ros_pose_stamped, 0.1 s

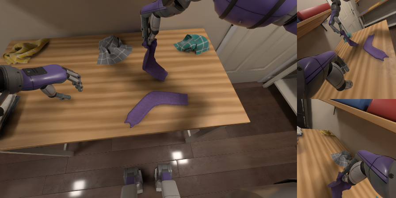R 530 -39 1009, -12 19 -98, 83 56 1, 0, tips 15 37 124, 22 50 125, 4 48 125, -12 47 122. L 379 229 943, 6 -7 -100, -66 74 -9, 29, tips 15 -25 124, 21 -69 125, 4 -69 125, -13 -69 121. Base. Head -6 63. Camera 146 -6 1301, 45 -4 -89, -10 -100 0
right_pose: {position: {x: 0.5297, y: -0.0392, z: 1.0086}, orientation: {x: -0.466, y: -0.878, z: -0.056, w: 0.096}}
right_gripper: {position: 0.0000}
right_thumb: {thumb_x: 0.0146, thumb_y: 0.0367, thumb_z: 0.1245}
right_index: {index_x: 0.0220, index_y: 0.0496, index_z: 0.1255}
right_middle: {middle_x: 0.0038, middle_y: 0.0482, middle_z: 0.1250}
right_ring: {ring_x: -0.0124, ring_y: 0.0468, ring_z: 0.1218}
left_pose: {position: {x: 0.3790, y: 0.2290, z: 0.9425}, orientation: {x: -0.356, y: 0.933, z: -0.043, w: 0.017}}
left_gripper: {position: 0.0292}
left_thumb: {thumb_x: 0.0150, thumb_y: -0.0248, thumb_z: 0.1241}
left_index: {index_x: 0.0210, index_y: -0.0688, index_z: 0.1254}
left_middle: {middle_x: 0.0041, middle_y: -0.0692, middle_z: 0.1251}
left_ring: {ring_x: -0.0127, ring_y: -0.0693, ring_z: 0.1213}
base: {forward: 0.0000, left: 0.0000, turn_left: 0.000}
head: {pan: -0.098, tilt: 1.100}

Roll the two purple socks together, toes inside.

right_pose: {position: {x: 0.5242, y: -0.0632, z: 1.0387}, orientation: {x: -0.495, y: -0.859, z: -0.066, w: 0.111}}
right_thumb: {thumb_x: 0.0186, thumb_y: 0.0665, thumb_z: 0.1109}
right_index: {index_x: 0.0186, index_y: 0.0309, index_z: 0.1165}
right_middle: {middle_x: 0.0045, middle_y: 0.0410, middle_z: 0.1206}
right_ring: {ring_x: -0.0124, ring_y: 0.0474, ring_z: 0.1217}
left_pose: {position: {x: 0.3792, y: 0.2289, z: 0.9425}, orientation: {x: -0.356, y: 0.933, z: -0.042, w: 0.017}}
left_thumb: {thumb_x: 0.0145, thumb_y: -0.0247, thumb_z: 0.1246}
left_index: {index_x: 0.0210, index_y: -0.0689, index_z: 0.1247}
left_middle: {middle_x: 0.0041, middle_y: -0.0696, middle_z: 0.1250}
head: {pan: -0.098, tilt: 1.098}
